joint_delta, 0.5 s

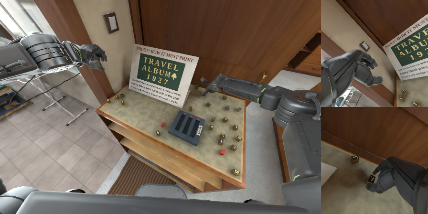R joints 87 38 -109 67 58 -45 90, 698 -281 39, 14 22 -96, 82 -57 -1, 18, tips 13 18 104, 12 61 105, 5 37 62, -8 34 56, -18 33 50. L joints 131 70 -117 126 49 -58 70, 545 262 316, 47 -1 -88, -88 0 -47, 31, tips 13 -18 104, 18 -61 105, 3 -61 105, -10 -62 102, -23 -64 92. Torso joints 734. Base. Camera 132 4 540, 64 3 -76, 5 -100 0

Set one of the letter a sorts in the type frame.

R495499500498495503504497t500501500i500499500m501500500r501500500l500499500 L500500500500500500500501t500500500i500499500m500501500r500500500l500500500 B500500500
